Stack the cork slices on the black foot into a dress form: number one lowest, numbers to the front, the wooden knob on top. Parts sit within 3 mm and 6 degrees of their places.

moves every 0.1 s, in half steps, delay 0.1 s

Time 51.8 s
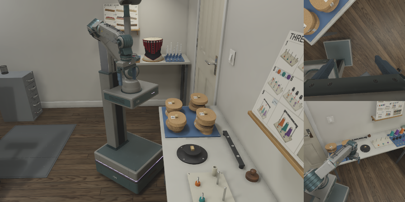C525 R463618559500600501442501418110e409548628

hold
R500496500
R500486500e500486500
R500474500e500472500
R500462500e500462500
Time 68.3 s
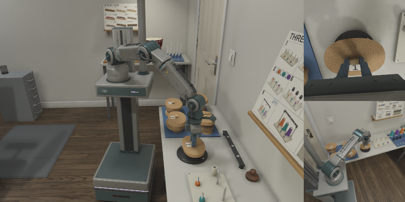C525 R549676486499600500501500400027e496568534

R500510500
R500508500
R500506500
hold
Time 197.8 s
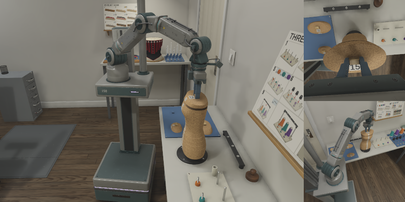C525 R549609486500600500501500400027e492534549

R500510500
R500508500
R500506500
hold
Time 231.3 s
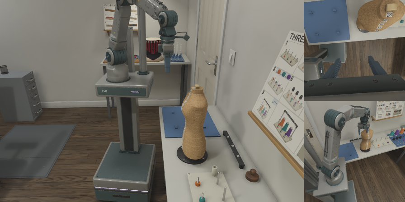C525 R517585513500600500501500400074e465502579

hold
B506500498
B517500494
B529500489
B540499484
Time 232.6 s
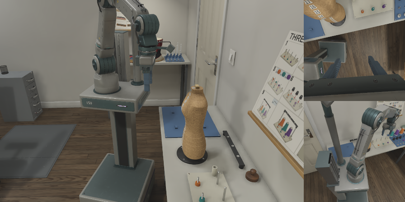C525 R491585450500600500487500401074e448502520

R502498504 B547499485
B537499487
B526500492
B513500496
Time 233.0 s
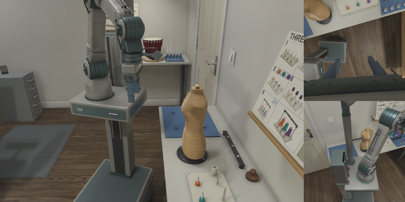C525 R480585429500600500483500401074e441502503

B505500502
B507500511
B515500524
R500502496 B525501537
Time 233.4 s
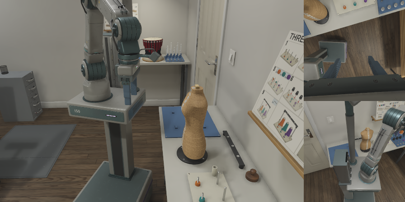C525 R482584427500600500485500401074e441502500

R501502497500498500500 B533501549
R503500501 B539502559
B544503566
B548503572
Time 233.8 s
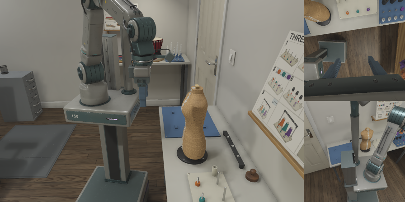C525 R496585423500600500501500400074e446502487

R502500499 B551503575
B552504577
B552504579
R501500502 B551504575
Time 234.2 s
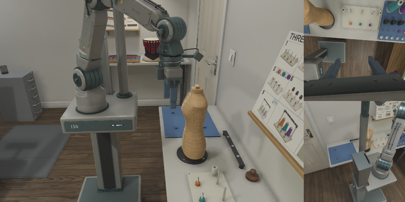C525 R519585420500600500523500403074e455502471

B548503570
B544503564
B538503556
B532502546
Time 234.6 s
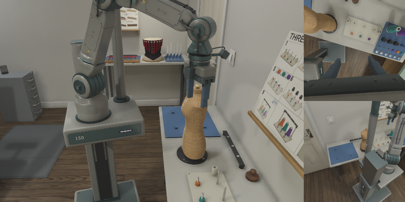C525 R540585422500600500543500410074e466502460

R498500501 B524502533
B516501522
R497498499 B508501511
R497498499
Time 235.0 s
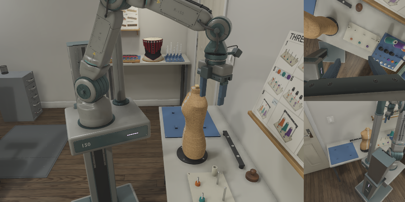C525 R549585424500600500551500414074e471502455

hold
hold
hold
R504512500 B500500500
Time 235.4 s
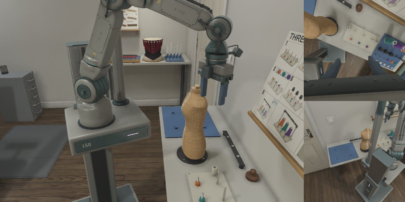C525 R549585424500600500551500414074e471502455

R508528503
R514554507503500497500
R517576508504498494500
R515594509507498490500
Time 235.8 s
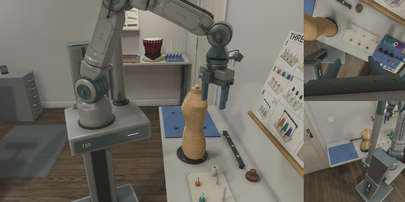C525 R551593425502600501551500414074e475504454

R513602509509496487500
R513606509509496485500
R516606510509496485500
R516606510511498486500
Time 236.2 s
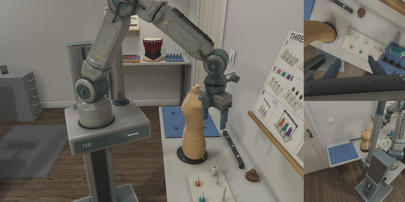C525 R555615427510599507554500416074e482509448

R518604509511498486500
R520604510510496484500
R525602511510496484500e543554445
R531600510509498485500e543564440
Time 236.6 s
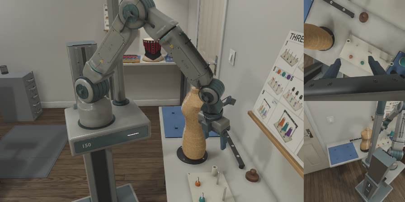C525 R559638429521597515556501417074e491519436

R540598510509498485500e540574433
R553590511510496484500
R569578510510496484500
R586558509509498485500
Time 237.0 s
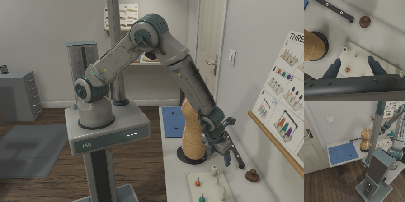C525 R569659431530593523558501419074e500537422

R597542510509498485500
R604532511510496484500
R603530514510496484500
R592534517508498488500
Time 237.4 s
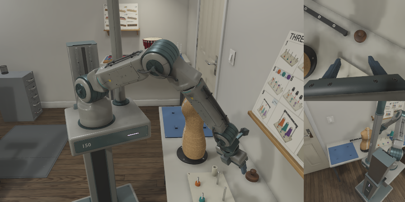C525 R590668434539587530560501420074e508555418

R574540521505498491500
R549536519
R527526512
R511510506
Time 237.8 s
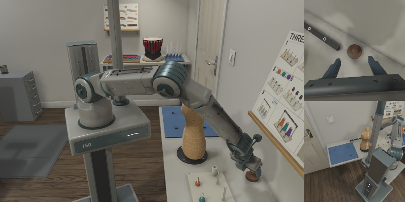C525 R603676437543584533561500421074e514568420

hold
R500498500
hold
hold
R502506504
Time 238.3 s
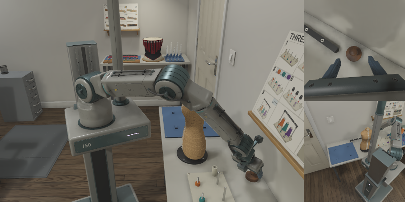C525 R604677438543584533561500421074e515568421

R503514507
R510526513
R518536516
R519542518
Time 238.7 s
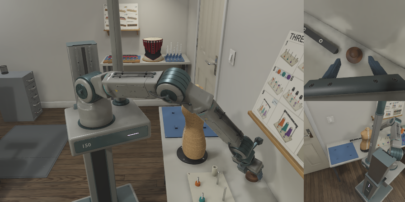C525 R607682440543584533561500421074e517573422

R518540516
R514530511
R510518507
hold
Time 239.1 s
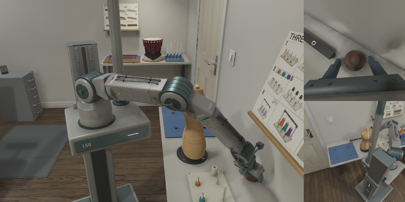C525 R610689443543584533561500421074e520581425

R501502502
R500500500500500500495
hold
hold
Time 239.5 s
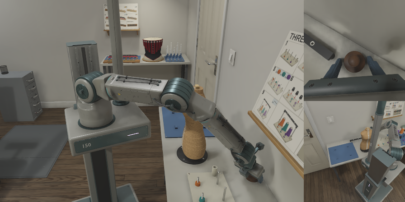C525 R610689443543584533561500421069e520581426

hold
R500500500500500500478
hold
hold
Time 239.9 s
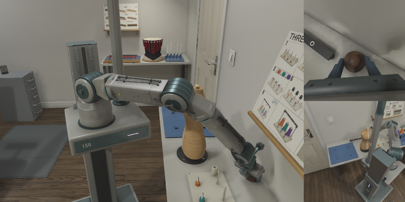C525 R610689443543584533561500421055e520581426

hold
R497498499
R492490497
R485478491
R465464487497504503500
R444454484493506510500e485412507
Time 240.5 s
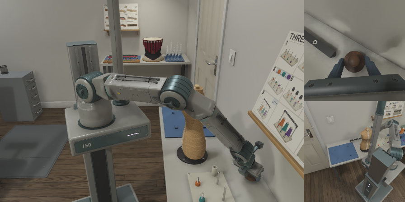C525 R606685442542585532560500420055e518575423

R421452486489508518500e488396527
R408456492484510523500e490390551
R403452494481512526500e490392569
R407444495481512526500e488398583
